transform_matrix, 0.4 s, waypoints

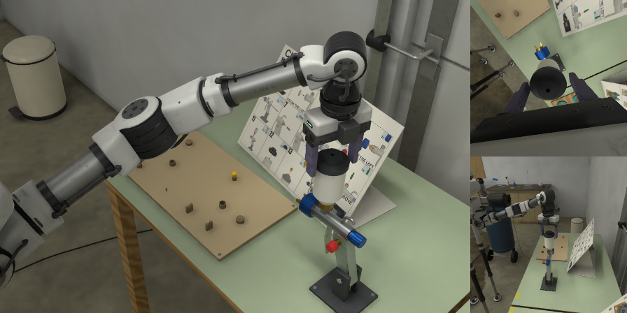R 746 -392 310, 0 -1 -100, 85 -53 1, 78. Base. Camera -36 -702 1030, 63 42 -65, 55 -83 -1
matrix: 0.528 0.850 0.002 0.746 0.850 -0.527 -0.006 -0.392 -0.004 0.005 -1.000 0.310; gripper: 0.078
base: 0.000 0.000 0.000

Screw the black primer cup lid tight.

matrix: -0.120 0.993 0.000 0.745 0.993 0.120 -0.015 -0.392 -0.014 -0.002 -1.000 0.309; gripper: 0.059
